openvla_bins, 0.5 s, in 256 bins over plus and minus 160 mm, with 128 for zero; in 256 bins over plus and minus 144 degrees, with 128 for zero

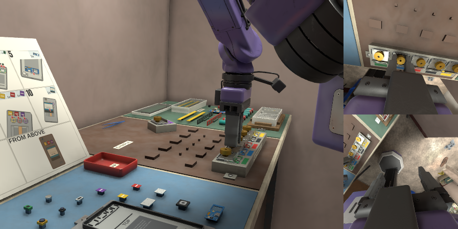R 482 -218 826, -4 98 21, 86 -8 50, 94. L 142 58 713, -3 98 21, 42 -18 89, 23. Base. Camera 252, 3 -98 -21

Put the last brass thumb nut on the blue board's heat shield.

128 128 128 128 128 128 255 127 128 128 126 183 140 33 128 128 128
